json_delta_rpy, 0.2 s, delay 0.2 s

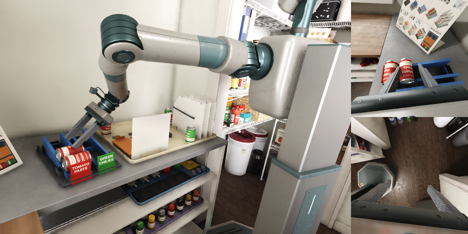R 277 -497 143, 0 0 -100, 0 -100 0, 128. L 265 813 119, -19 69 -70, 91 39 14, 61. Base. Camera -527 752 467, 87 -40 -29, -39 -92 10

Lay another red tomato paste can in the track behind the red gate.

{"left": {"position": {"x": 38.8, "y": -20.1, "z": 10.8}, "rotation": {"roll": 0.8, "pitch": 1.0, "yaw": -2.3}}}
